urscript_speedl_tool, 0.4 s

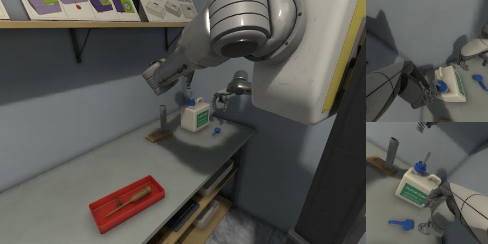R 225 462 1132, -1 100 2, -64 -2 77, 51, tips 13 17 134, 25 84 136, 7 84 136, -11 43 71. L 35 298 1124, -10 99 1, -26 -1 -97, 7, tips 16 -33 134, 17 -65 135, 7 -47 71, -11 -45 63. Base. Camera 629, 0 44 90, 100 0 0

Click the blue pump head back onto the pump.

speedl(in_tool([-0.001, -0.004, 0.200, 0.01, 0.00, 0.00]), a=5) # right
rq_move(129) # right
set_thumb([0.000, 0.000, 0.000]) # right
set_index([0.000, 0.000, 0.000]) # right
set_middle([0.000, 0.000, 0.000]) # right
set_ring([0.000, 0.000, 0.000]) # right
speedl(in_tool([0.015, -0.133, 0.030, 0.00, 0.00, 0.00]), a=5) # left
rq_move(255) # left
set_thumb([0.000, 0.011, 0.003]) # left
set_index([-0.002, -0.012, 0.003]) # left
set_middle([0.000, 0.000, 0.008]) # left
set_ring([0.000, 0.001, 0.006]) # left
set_base([0.000, 0.000, 0.000])
